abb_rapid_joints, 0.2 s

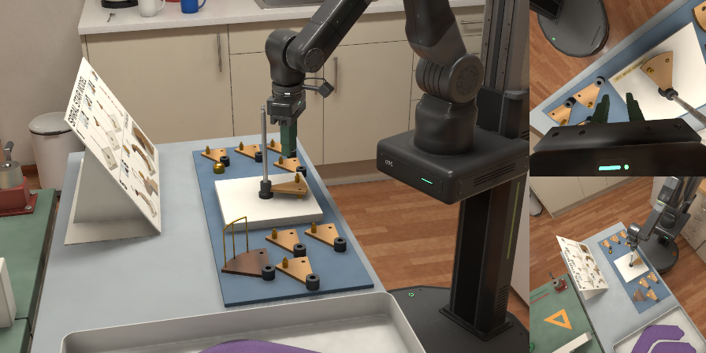R joints 3 31 101 0 48 51, 470 -83 959, 0 0 -100, 81 59 0, 30. Torso joints 484. Base. Camera 1287 1057 1572, -49 -75 -44, -83 56 -3
MoveAbsJ [2.5,30.7,101.0,0.0,48.2,51.2], vmax, fine, tool0;
g_MoveTo 29.6;
Set_torso [484.0];
Set_base [0.0,0.0,0.0];

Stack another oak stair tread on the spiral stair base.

MoveAbsJ [6.2,31.0,101.9,0.1,47.1,31.3], vmax, fine, tool0;
Set_base [-0.1,-0.1,0.0];
